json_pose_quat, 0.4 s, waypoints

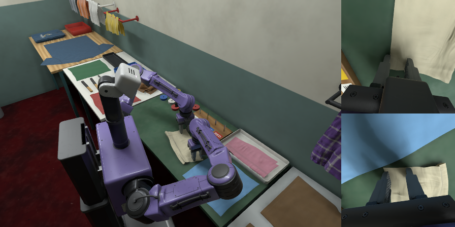R 400 -2 13, 0 0 -100, -100 1 0, 33. L 416 202 14, -3 0 -100, -100 5 3, 32. Base. Camera 47 -633 887, 25 73 -63, 94 -35 -3
{"right": {"position": [0.400, -0.002, 0.013], "rotation": [0.000, 0.702, -0.712, -0.001], "gripper": 0.033}, "left": {"position": [0.416, 0.202, 0.014], "rotation": [0.010, 0.690, -0.724, -0.012], "gripper": 0.032}, "base": [0.000, 0.000, 0.000]}

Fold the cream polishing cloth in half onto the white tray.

{"right": {"position": [0.401, -0.001, 0.011], "rotation": [0.000, 0.702, -0.713, 0.000], "gripper": 0.032}, "left": {"position": [0.415, 0.203, 0.012], "rotation": [0.013, 0.689, -0.724, -0.014]}}
